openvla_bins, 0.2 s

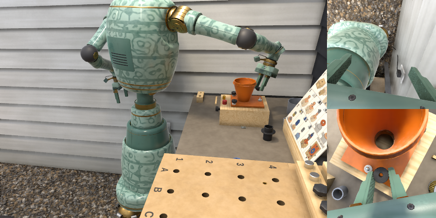R 507 -113 1533, -34 92 19, -47 -34 81, 27. L -270 -72 1904, 15 92 36, 32 -39 86, 110. Base. Camera 1395, -4 -92 -39

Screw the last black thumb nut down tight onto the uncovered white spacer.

130 141 112 130 138 133 38 128 128 128 128 128 128 255 128 128 128
